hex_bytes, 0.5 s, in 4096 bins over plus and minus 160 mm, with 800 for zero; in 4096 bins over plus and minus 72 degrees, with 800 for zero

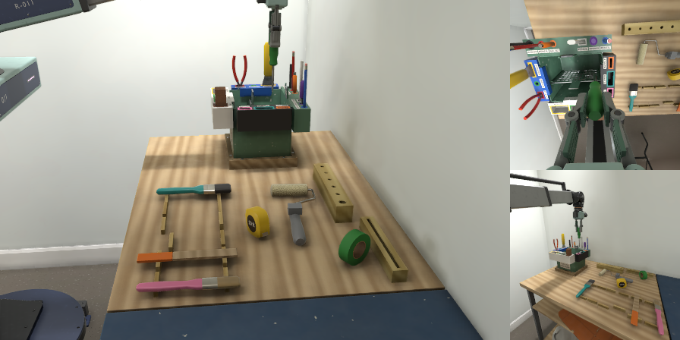R 50 218 1311, -2 100 -1, 9 -1 -100, 22. Base. Camera 560, 0 41 91, 100 0 0

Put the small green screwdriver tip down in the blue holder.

6C817E8097FE811801FF1800800800
